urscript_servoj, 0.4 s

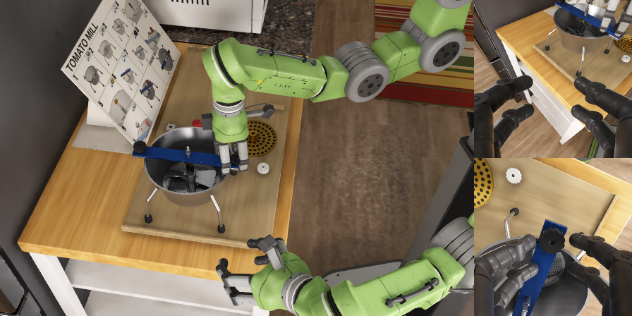R joints -12 -7 74 50 73 -162 -8, 509 -108 175, -1 0 -100, -4 100 0, 36, tips 18 -26 147, 18 26 147, -18 26 147, -18 -26 146. L joints 23 -13 55 77 102 -128 72, 535 168 221, 38 -72 -58, -88 -47 0, 44, tips 18 30 146, 18 -30 146, -18 -30 146, -18 30 146. Torso joints 840. Base. Camera 629 595 1003, -12 -64 -76, -98 19 0
servoj([-0.2066, -0.1190, 1.3002, 0.8688, 1.2700, -2.8352, -0.1313]) # right
rq_move(183) # right
set_thumb([0.018, -0.026, 0.147]) # right
set_index([0.018, 0.026, 0.147]) # right
set_middle([-0.018, 0.026, 0.147]) # right
set_ring([-0.018, -0.026, 0.146]) # right
servoj([0.4009, -0.2296, 0.9669, 1.3353, 1.7842, -2.2348, 1.2564]) # left
rq_move(165) # left
set_thumb([0.018, 0.030, 0.146]) # left
set_index([0.018, -0.030, 0.146]) # left
set_middle([-0.018, -0.030, 0.146]) # left
set_ring([-0.018, 0.030, 0.146]) # left
set_torso([0.840])
set_base([0.000, 0.000, 0.0000])

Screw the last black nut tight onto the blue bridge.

servoj([-0.2422, -0.1342, 1.2814, 0.9210, 1.3271, -2.8944, -0.9740]) # right
set_thumb([0.018, 0.031, 0.146]) # left
set_index([0.018, -0.030, 0.147]) # left
set_middle([-0.018, -0.030, 0.147]) # left
set_ring([-0.018, 0.030, 0.147]) # left
